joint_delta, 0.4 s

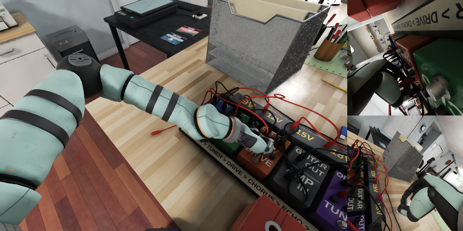R joints 112 129 -97 136 103 -41 34, 431 -351 203, 20 17 -96, 95 21 23, 0, tips 14 34 90, 16 44 91, 6 37 57. L joints 98 38 -95 108 -3 -13 23, 480 -138 80, 70 -56 -44, 64 77 3, 0, tips 14 -32 90, 15 -50 92, 5 -38 52. Torso joints 162. Base. Head 16 38. Camera 196 21 479, 59 22 -78, 27 -96 -7

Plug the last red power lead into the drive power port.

R499496499498497501503500t500501500i500498499m500500500 L486501502493490509493500t505477482i506524479m500500500 B500500500 E499500
